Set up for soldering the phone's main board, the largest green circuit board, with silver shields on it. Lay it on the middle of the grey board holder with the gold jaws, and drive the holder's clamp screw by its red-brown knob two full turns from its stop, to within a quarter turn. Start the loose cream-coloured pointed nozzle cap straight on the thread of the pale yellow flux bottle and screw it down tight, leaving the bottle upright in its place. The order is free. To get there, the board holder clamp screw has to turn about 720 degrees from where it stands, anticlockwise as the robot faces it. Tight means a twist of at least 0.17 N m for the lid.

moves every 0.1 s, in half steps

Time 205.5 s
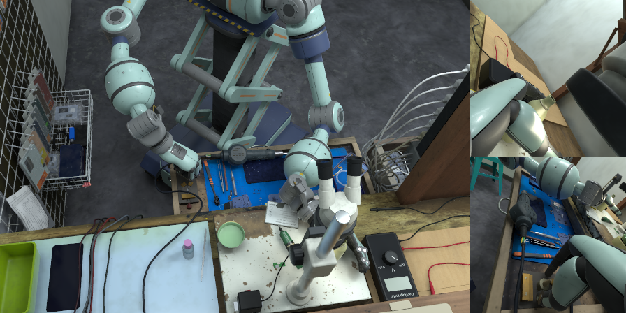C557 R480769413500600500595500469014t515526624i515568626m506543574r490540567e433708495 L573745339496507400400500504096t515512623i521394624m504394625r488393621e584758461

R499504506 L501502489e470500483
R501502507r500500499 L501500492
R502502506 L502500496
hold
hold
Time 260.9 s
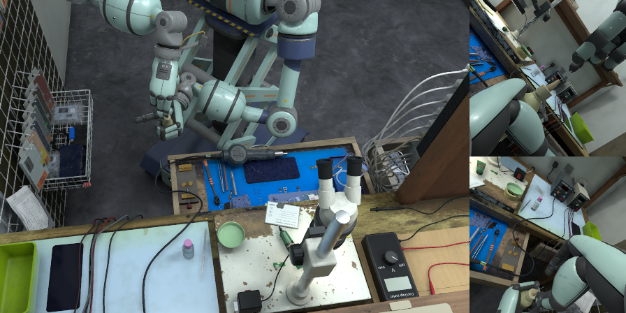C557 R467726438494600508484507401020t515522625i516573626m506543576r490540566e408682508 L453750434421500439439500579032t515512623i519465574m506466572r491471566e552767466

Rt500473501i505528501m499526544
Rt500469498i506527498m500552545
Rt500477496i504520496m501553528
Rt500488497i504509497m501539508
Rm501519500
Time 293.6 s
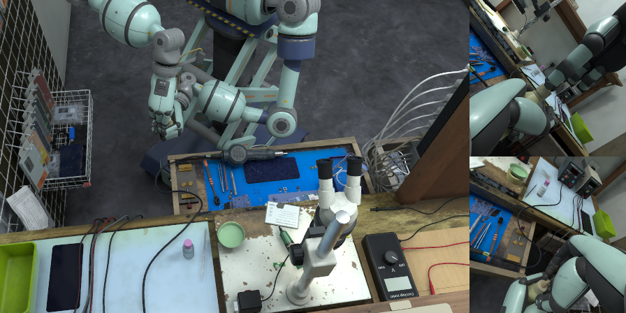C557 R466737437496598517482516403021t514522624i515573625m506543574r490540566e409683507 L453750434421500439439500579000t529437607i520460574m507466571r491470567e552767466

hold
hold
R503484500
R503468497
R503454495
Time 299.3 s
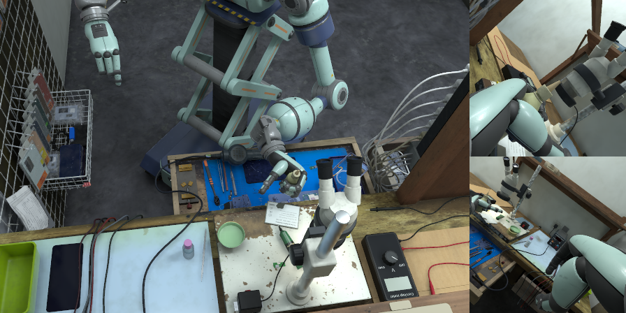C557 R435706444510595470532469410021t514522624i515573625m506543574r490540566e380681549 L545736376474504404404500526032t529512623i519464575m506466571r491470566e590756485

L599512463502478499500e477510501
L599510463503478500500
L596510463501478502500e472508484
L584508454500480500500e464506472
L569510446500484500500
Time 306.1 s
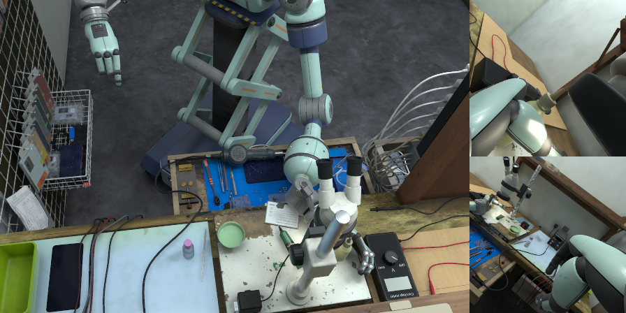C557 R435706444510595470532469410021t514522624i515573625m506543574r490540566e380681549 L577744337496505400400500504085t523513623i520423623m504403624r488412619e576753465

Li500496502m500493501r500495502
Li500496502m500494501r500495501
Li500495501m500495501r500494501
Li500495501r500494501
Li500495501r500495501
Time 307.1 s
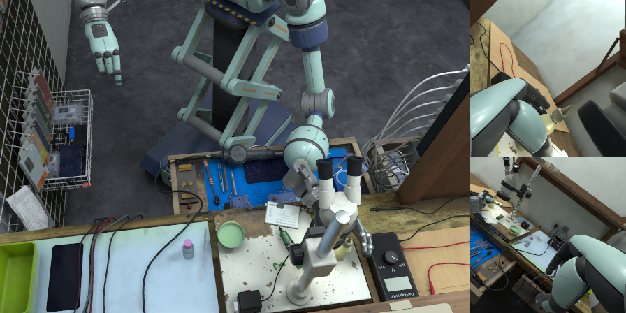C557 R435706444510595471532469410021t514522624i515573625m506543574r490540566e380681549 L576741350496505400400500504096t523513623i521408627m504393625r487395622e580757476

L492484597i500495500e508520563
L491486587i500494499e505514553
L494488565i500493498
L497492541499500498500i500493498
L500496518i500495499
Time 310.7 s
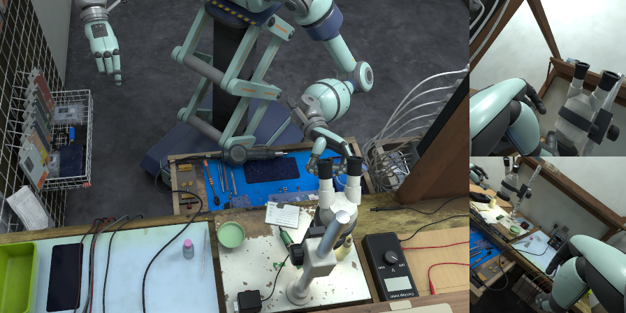C557 R435706444510595470532469410021t514522624i515573625m506543574r490540566e380681549 L563715381472517405416544532027t515482611i516425611m506456574r490460565e609747494

Li499495500
hold
L504500502502500499500
L506504501503500497500
L507508499506498495500
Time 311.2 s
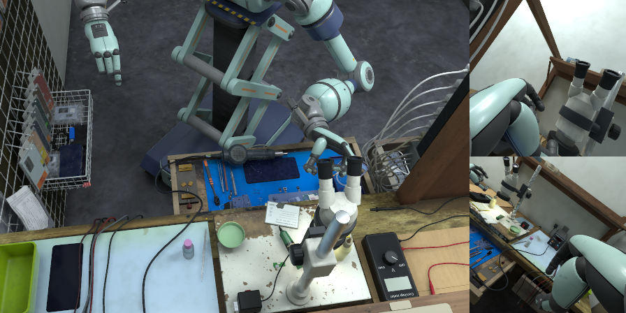C557 R435706444510595470532469410021t514522624i515573625m506543574r490540566e380681549 L563715381473519406417545533034t515486609i515420611m506456574r490460566e609746494

L507512499511498494500e488506482
L510514500514498491500e487506485
L511518501515498487500e490504485
L513520500519498485500e492502484
L514524501520500484500e492504484
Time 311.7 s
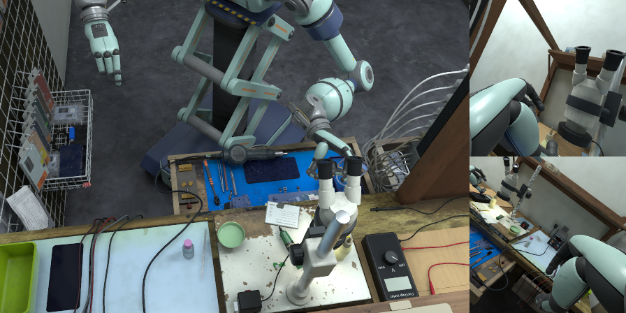C557 R435706444510595470532469410021t514522624i515573625m506543574r490540566e380681549 L566721380478534409421549538034t515486609i515420611m506456574r490460566e609746494

L514526501522500482500e492504484
L515532503526500481500e492504484
L514530504529502479500e493500482
L514534507529506476500e495502484
L512536508531508475500e494504487
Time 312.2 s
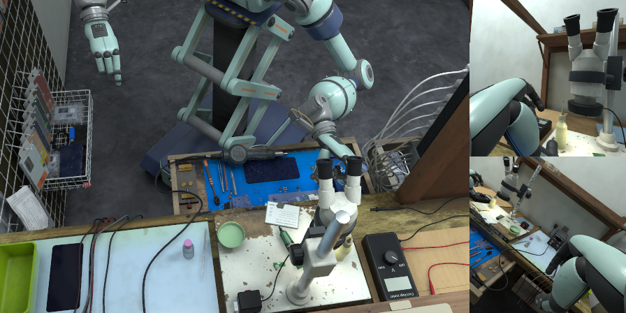C557 R435706444510595470532469410021t514522624i515573625m506543574r490540566e380681549 L570731381485559421433553552034t515486609i515420611m506456575r490460566e609746495

L512536511533512473500e493502485
L510534515533514473500e496500485
L508538519534518472500e496502485
L506536521534522472500e494502487
L505534525533526471500e494502487
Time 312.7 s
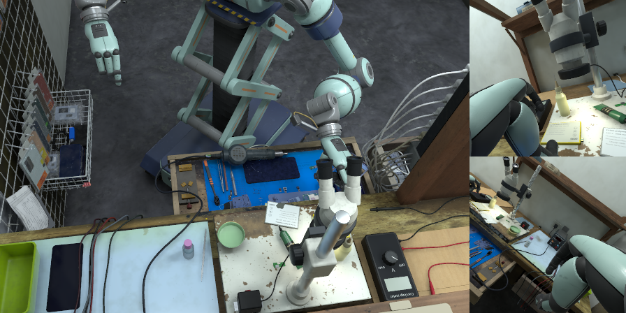C557 R435706444510595470532469410021t514522624i515573625m506543574r490540566e380681549 L571741386493583445457547577034t515486609i515420611m506456575r490460566e610746497

L504532527533528471500e496500485
L501530530532532469500e497502484
L500524531530536470500e497500484
L498522533527540473500e496500485
L497520534525542474500e497500487
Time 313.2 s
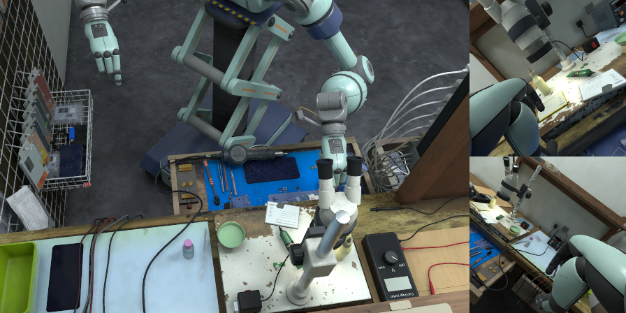C557 R435706444510595470532469410021t514522624i515573625m506543574r490540566e380681549 L571749395504595469496531595034t515486609i515420611m506456575r490460566e610746498

L495516535521544475500e499500486
L495512535519548476500e499500486
L495510535516550479500e497500484
L495506535514550479500e497500484
L494502533509550480500e499500486
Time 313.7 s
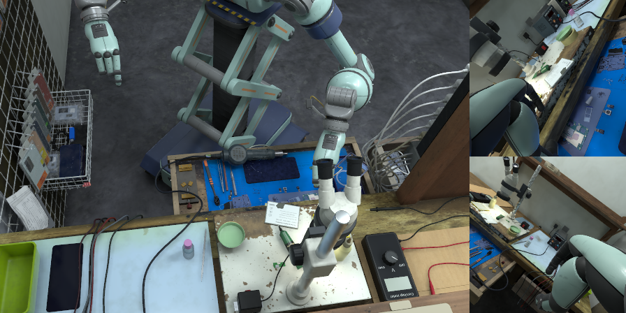C557 R435706444510595471532469410021t514522624i515573625m506543574r490540566e380681549 L570752404514597480543513589034t515486609i515420611m506456575r490460566e610746500

L494500531506550482500e499498486
L494498531504548486500e500498484
L494496528503546487500e499498483
L493494526500546487500e499498483
L493492523497544490500e499498483
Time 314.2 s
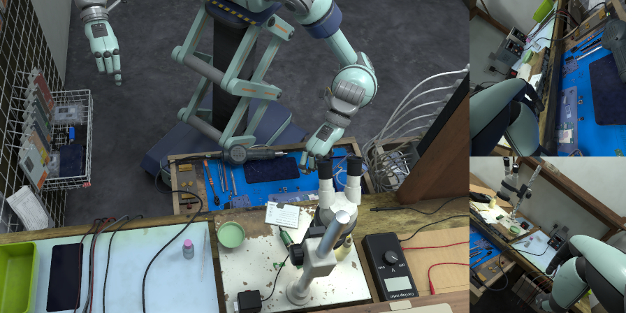C557 R435706444510595470532469410021t514522624i515573625m506543574r490540566e380680549 L568751411517595475578503563034t515486609i515420611m506456575r490460566e611746502

L493492523496542493500e500500484
L495490522495538494500e502498483
L495490519495534494500e502498483
L495492517495530497500e500498482
L496492514495528497500e500498482
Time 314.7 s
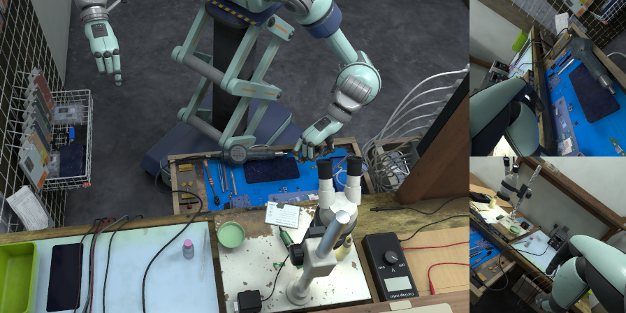C557 R435706444510595470532469410021t514522624i515573625m506543574r490540566e380681549 L566749415512593465594501535034t515486609i515420611m506456575r490460566e611746503

L496492514495524497500e500498482
L497492513496520498500e500498482
L500494510497514500500e500498482
L501496507497510500500
L501498504497506500500
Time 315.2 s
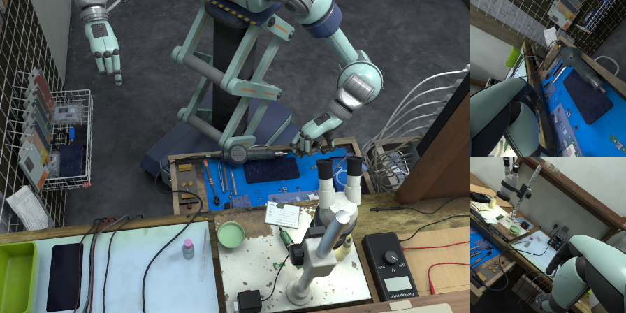C557 R435706444510595470532469410021t514522624i515573625m506543574r490540566e380681549 L565748417508591460598500521034t515486609i515420611m506456575r490460566e611746503

L500498503
hold
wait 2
R503496503 L501496502
R503486503e504494489 L503486503e499486480
R503470503e504478489 L503472503e499470480
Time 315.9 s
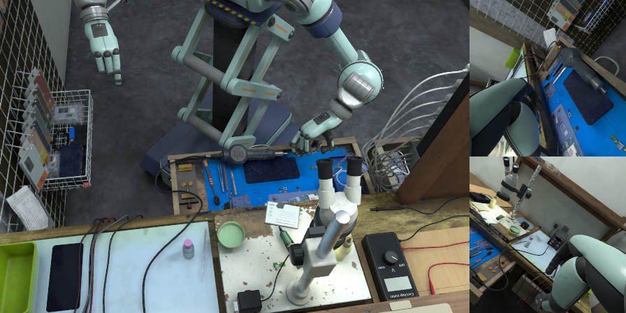C557 R435705444510595471532469410021t514522624i515573625m506543574r490540566e380680549 L565747417508591460598500520034t515486609i515420611m506456575r490460566e611745503

R504454502e504464489 L501456502e499458477
R503446503e504458489 L501446502e503452472
R503450503e504460489 L504450502e501454476
R503456503e504464489 L504456502e501456479
R503462503e504466489 L501462502e499458480
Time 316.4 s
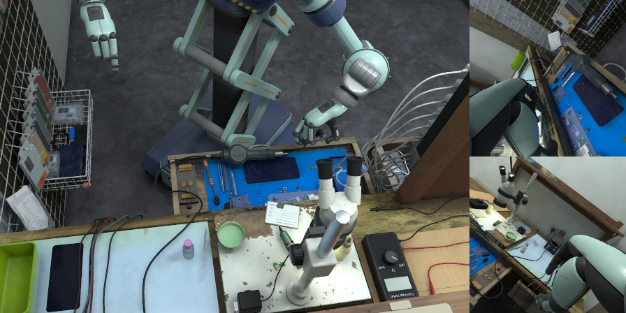C557 R435693444510595471532469410021t514522624i515573625m506543574r490540566e380668549 L565734417508591460598500520034t515486609i515420611m506456575r490460566e612734502

R503460503e504466489 L501460502e501458479
R503460503e504468489 L503460503e499458480
R503462503e504468489 L503462503e499458483
R503472503e502472490 L503472503e496462488
Le496478485
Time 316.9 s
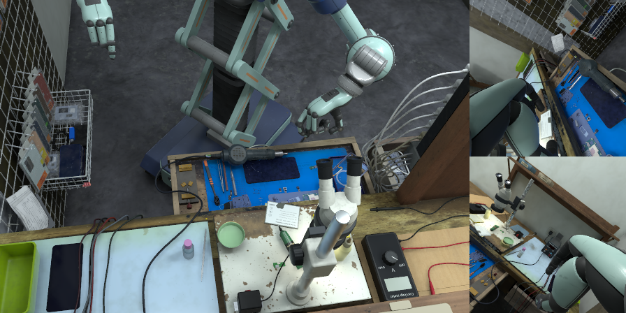C557 R435683444510595470532469410021t514522624i515573625m506543574r490540566e380658549 L565725417508591460598500520034t515486609i515420611m506456575r490460566e611723503

hold
hold
R503496500
hold
hold
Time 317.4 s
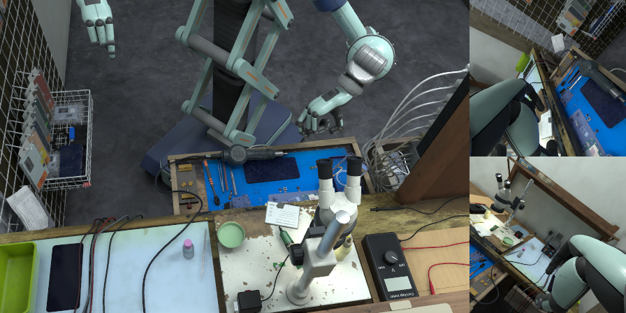C557 R435683444510595470532469410021t514522624i515573625m506543574r490540566e380658549 L565725417508591460598500520034t515486609i515420611m506456575r490460566e611723504

L501500502
L503502500503494500500
L506508501507488502500
L509512498510484502500
L510518497511478504500
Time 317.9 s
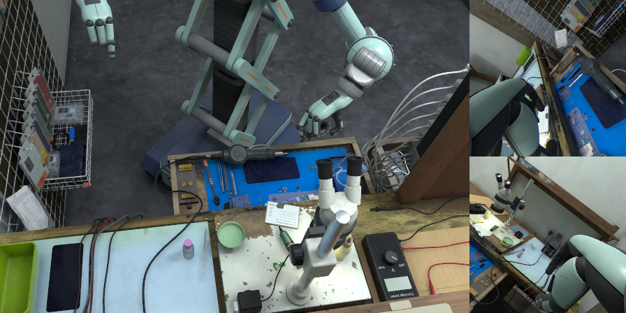C557 R435683444510595470532469410021t514522624i515573625m506543574r490540566e380658549 L566727417511593466596500529034t515486609i515420611m506456575r490460566e611723503

L510522497513472503500e482512478
L510526497515466503500e477516478
L512530496517460505500e477516478
L513532494518456506500e478516479
L512536496519450505500
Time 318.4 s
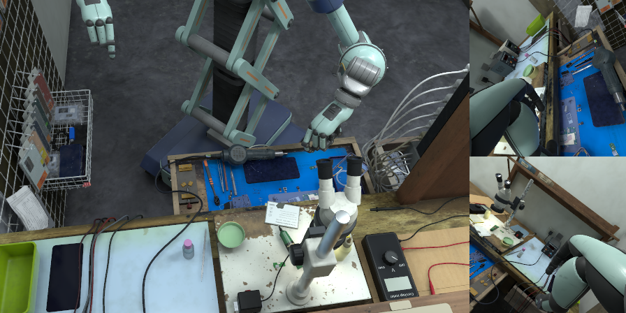C557 R435683444510595470532469410021t514522624i515573625m506543574r490540566e380658549 L569735416516598485580496560034t515486609i515420611m506456575r490460566e606727503

L512538496519446505500
L510538497518442506500
L509538495516438507500
L506540495516434507500e464520478
L503540495515432506500e465518477
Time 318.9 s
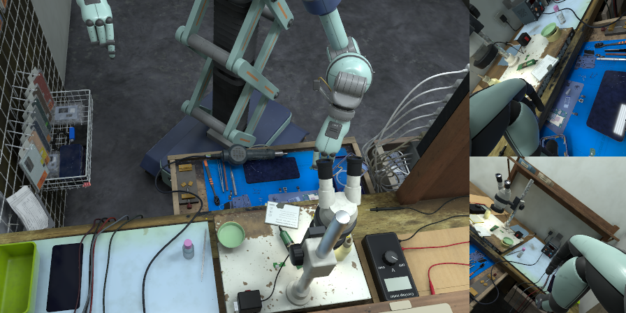C557 R435683444510595470532469410021t514522624i515573625m506543574r490540566e380658549 L571746415511599510535487593034t515486609i515420611m506456575r490460566e597732503

L503536495512430505500e460518476
L501536494508428506500e455520477
L498534494505428506500e454520478
L498530494503428503500e453518477
L496526493500426503500e453516477
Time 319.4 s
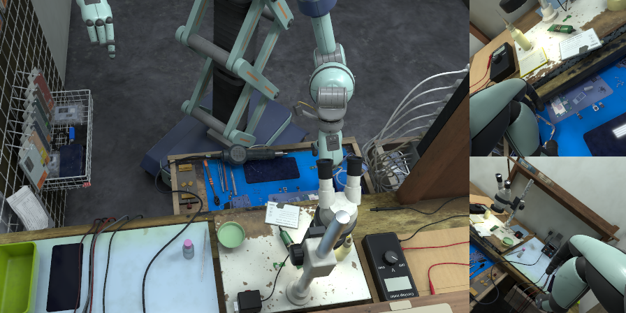C557 R435683444510595470532469410021t514522624i515573625m506543574r490540566e380658549 L570755413496598518472482594034t515486609i515420611m506456575r490460566e587737501

L495524494494428502500e453516477
L495520494493432501500e454514478
L495516494490434500500e453512477
L493510495486436499500e453510477
L492508496485440497500e454510478
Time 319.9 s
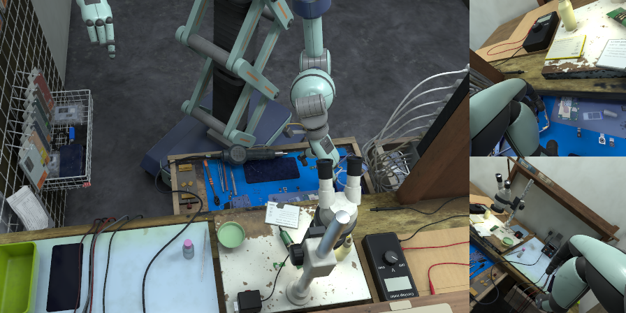C557 R435683444510595470532469410021t514522624i515573625m506543574r490540566e380658549 L568759410488599503422488562034t515486609i515420611m506456575r490460566e577740500

L493502495483444495500e454508476
L495500497482448497500e457506476
L493498498482452497500e459504479
L494494499482458497500
L494492499482462497500e465502479
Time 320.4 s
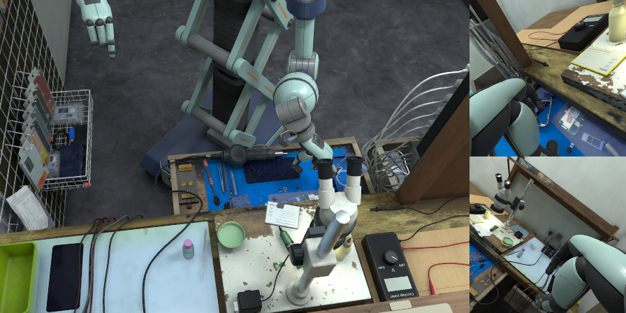C557 R435683444510595470532469410021t514522624i515573625m506543574r490540566e380657549 L566759408493598482403498523034t515486609i515420611m506456575r490460566e567742499

L493492501483468495500e472502479
L494492499486474496500e475500479
L496492501487478497500e476500481
L498494501490484498500
L500496503493490498500
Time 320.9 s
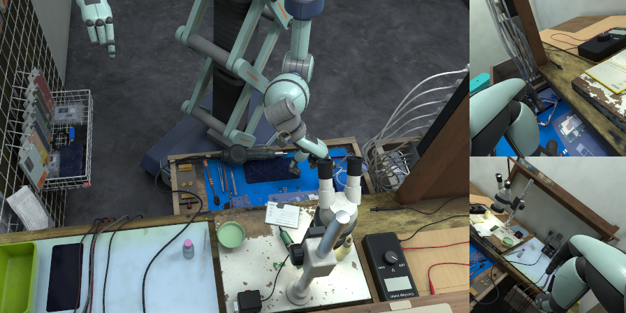C557 R435683444510595470532469410021t514522624i515573625m506543574r490540566e380658549 L565757407501595470400502502034t515486609i515420611m506456575r490460566e563742498

L500496503497494500500
hold
hold
L502502499
L507518489506498501500i500501500
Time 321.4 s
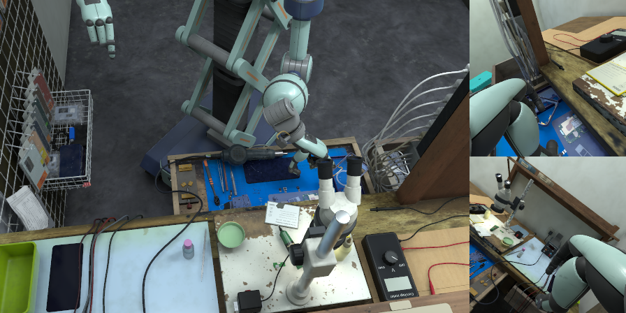C557 R435683444510595470532469410021t514522624i515573625m506543574r490540566e380658549 L565757407502595470400502500034t515486609i515420611m506456575r490460566e562742498

L512534477513494503500t500494500i501506499m500500499r500500499
L516548466517494505500t500499499i500501498m499500500r500500501
L516552463518494503500t500497500i500503499m500500499r500499500
L516546469515494503500t501490498i501510497m500500497r500500498
L512536477513494503500t500500499i500500499m501500500r500500499
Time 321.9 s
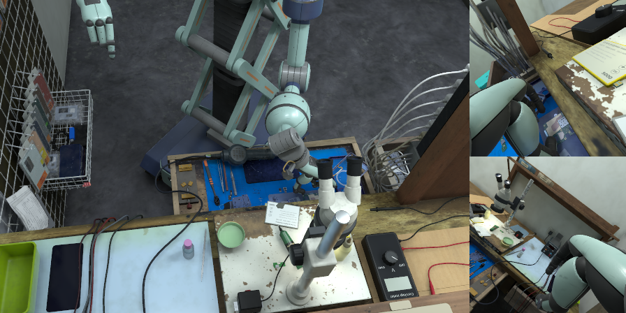C557 R435683444510595470532469410021t514522624i515573625m506543574r490540566e380658549 L569770398501599484400500495022t516479609i516428608m506456572r490459565e559741487

L507520489t501494497i501506496m500500499r500500499
Lt500506499i499493500m500500502r500500501
L503498503r500500501
hold
L501500502i500498500
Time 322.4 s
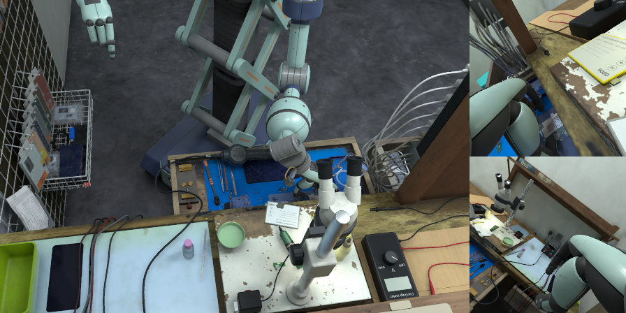C557 R435683444510595470532469410021t514522624i515573625m506543574r490540566e380658549 L569771397501599486400500494030t516484607i516422608m506456574r490460566e559740485

L502506499500498500500
L503512497500496500500
L503514497500496500500
L503512497500496500500
hold
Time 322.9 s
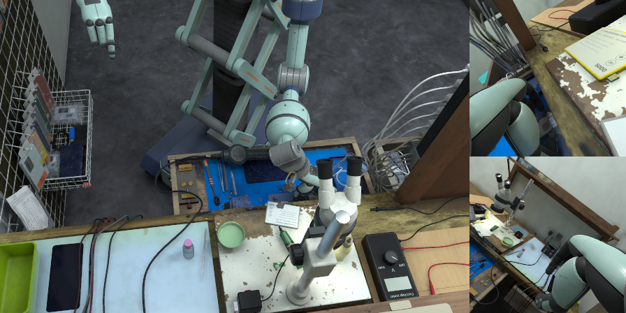C557 R435683444510595470532469410021t514522624i515573625m506543574r490540566e380658549 L570775396501599486400500491030t516484607i516422608m506456574r490460566e558740484

L503502500
L501500502
hold
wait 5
L498504501
L498508501e497496484
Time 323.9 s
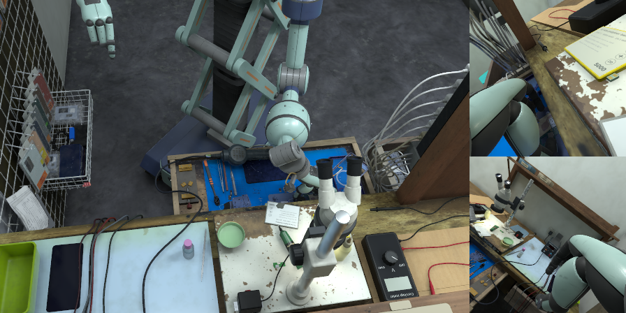C557 R435683444510595470532469410021t514522624i515573625m506543574r490540566e380658549 L569775396501599486400500491030t516484607i516422608m506456574r490460566e557740484

L501510502
L503508503
L501504502
L501504502
hold
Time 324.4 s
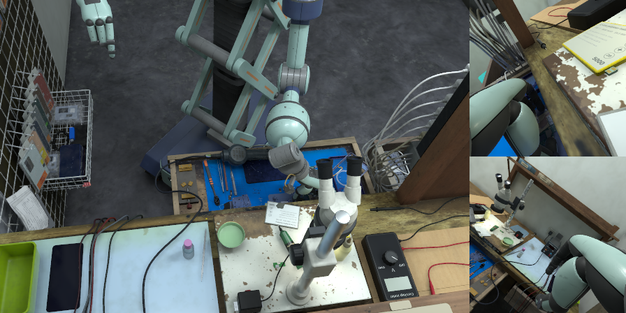C557 R435683444510595470532469410021t514522624i515573625m506543574r490540566e380658549 L569777396501599486400500491030t516484607i516422608m506456574r490460566e558740484

hold
Lt501495499i500504500
Lt501494499i500505500
L503504503
Lt500499500i500501500
Li500502500m500500499
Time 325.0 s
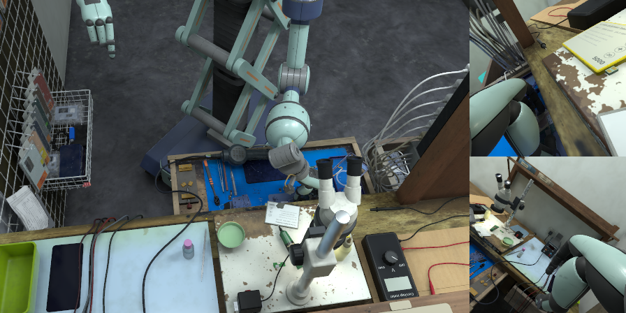C557 R435683444510595470532469410021t514522624i515573625m506543574r490540566e380658549 L569777396501599486400500491025t516481606i516425607m506456574r490460566e558740484

Lt500497499i501504499m500500497r500500497
hold
Lm500500497r500500497
Lm500500497r500500497
hold
Lm500500497r500500497
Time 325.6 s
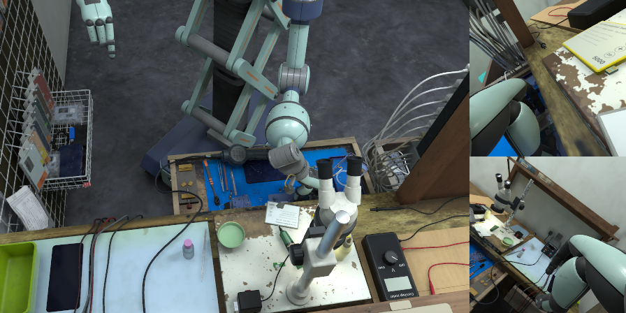C557 R435683444510595470532469410021t514522624i515573625m506543574r490540566e380658549 L569777396501599486400500491025t517481606i517425607m506456569r490460561e558740484

hold
Lm500500497r500499498
L501500502
L500496503
L498492504m500499498r500499499
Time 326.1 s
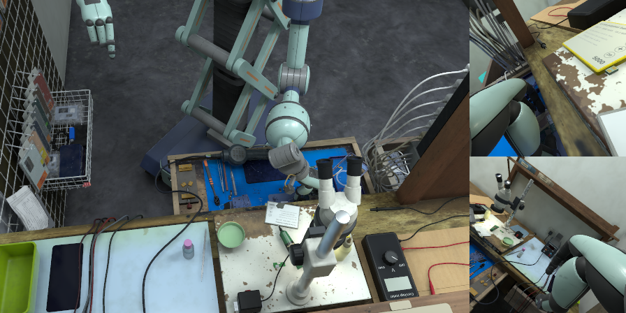C557 R435683444510595470532469410021t514522624i515573625m506543574r490540566e380658549 L569777396501599486400500491025t517481606i517425607m506456566r490459559e558740484

L493490511
L487492516
L482494522
L481496524
L479498525
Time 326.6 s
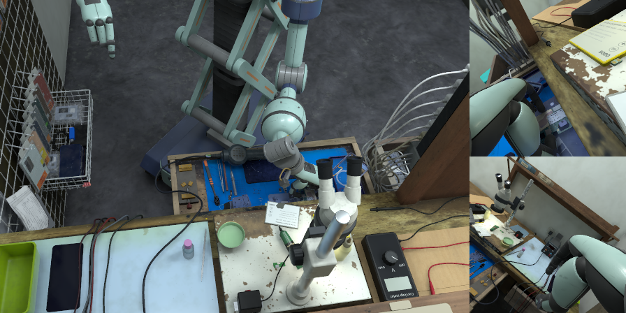C557 R435683444510595470532469410021t514522624i515573625m506543574r490540566e380658549 L566775400501599486400500491026t516480606i517425607m506455564r490458558e556741487

L484498518
L492500512
hold
L501498502
hold
hold
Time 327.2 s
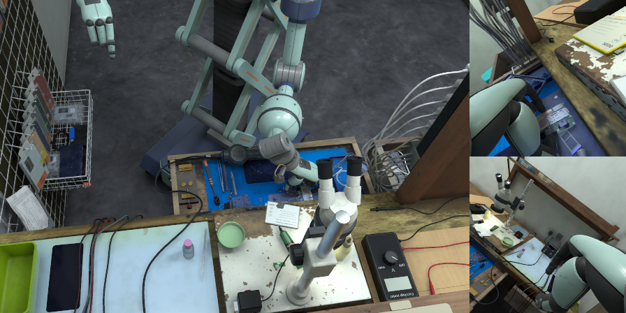C557 R435683444510595470532469410021t514522624i515573625m506543574r490540566e380658549 L563775402501599486400500491026t516480606i517425607m506455564r490458558e555741489

L494490505500506500500
L486484509500512500500
L485480510500516500500
L485480510500518500500
L486480509500516500500
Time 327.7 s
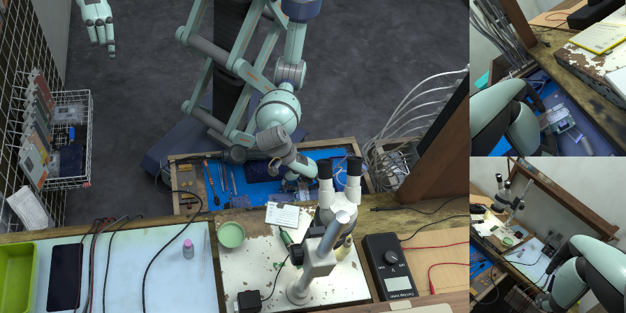C557 R435683444510595470532469410021t514522624i515573625m506543574r490540566e380658549 L560771404500599486400500501026t516480606i517425607m506455564r490458558e556742491

L488484507500514500500
L492490506
hold
hold
hold
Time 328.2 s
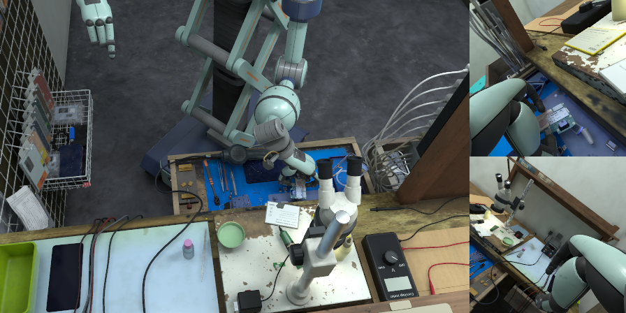C557 R435683444510595470532469410021t514522624i515573625m506543574r490540566e380658549 L558769405499599486400500507026t516480606i517425607m506455564r490458558e557742493

L491496502498514501500e507498489
L483492501498528501500
L478488502500536500500
L474488503500538500500
L473488502498540501500
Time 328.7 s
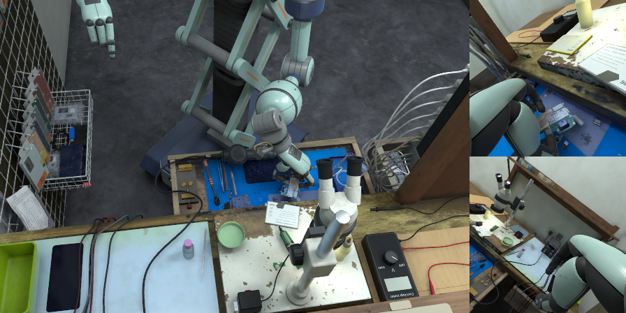C557 R435683444510595470532469410021t514522624i515573625m506543574r490540566e380658549 L552767405496599487406500534026t516480606i517425607m506455564r490458558e562742496

L473488502498540501500
L473488502501540502500e531494487
L474488503501538502500e539490481
L476488502500538500500e533492483
L476488502498538501500e523494487
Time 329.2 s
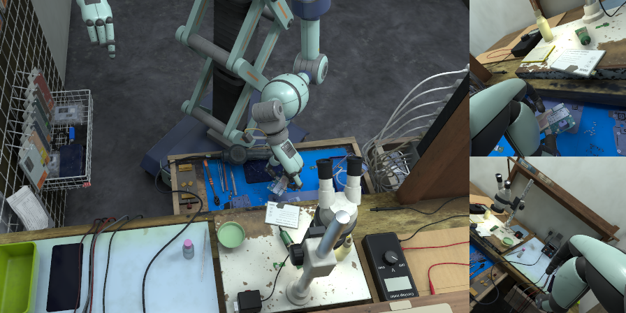C557 R435683444510595470532469410021t514522624i515573625m506543574r490540566e380657549 L545765406491599490425500566026t516480606i517425607m506455564r490458558e572741497

L474488500498540501500e520494484
L473488502500540500500e519492482
L474488503500538500500e519492479
L474488503500538503500
L473490502500540503500
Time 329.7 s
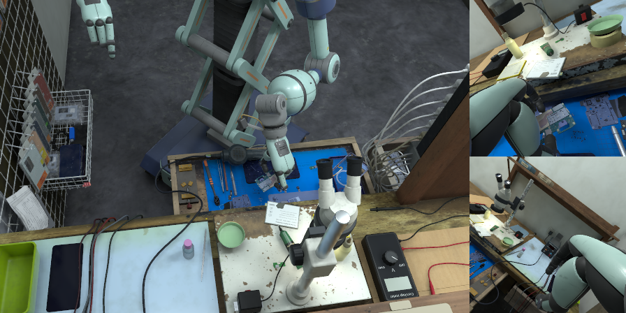C557 R435683444510595470532469410021t514522624i515573625m506543574r490540566e380658549 L537762406488599493453500588026t516480606i517425607m506455564r490458558e581739496

L470490501500540500500
L468492503500538500500
L468494503500538503500
L468498503500538503500
L466498502500540500500
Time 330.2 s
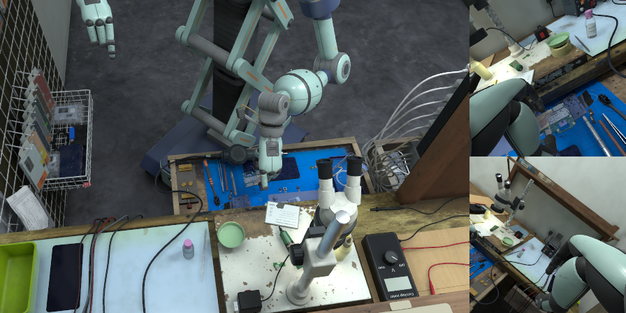C557 R435683444510595470532469410021t514522624i515573625m506543574r490540566e380657549 L528761407486599498487500599026t516480606i517425607m506455564r490458558e588736493

L463498502500540500500
L463500502500538503500e509486457
L464502504500538503500
L464500504500538500500
L463500505500540500500
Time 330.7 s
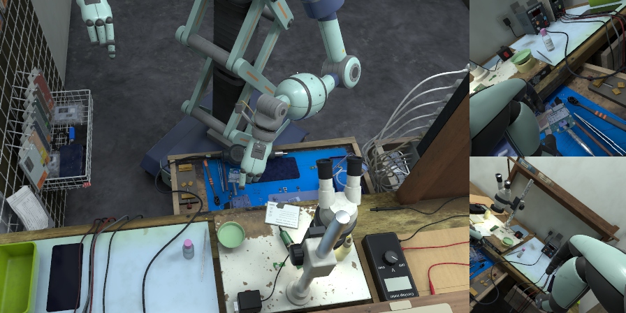C557 R435683444510595470532469410021t514522624i515573625m506543574r490540566e380657549 L518761407487599503523500597026t516480606i517425607m506455564r490458558e593732485

L461500503498540501500
L463500502500538503500
L463500502501538502500
L463500505500540500500
L463500505498540501500
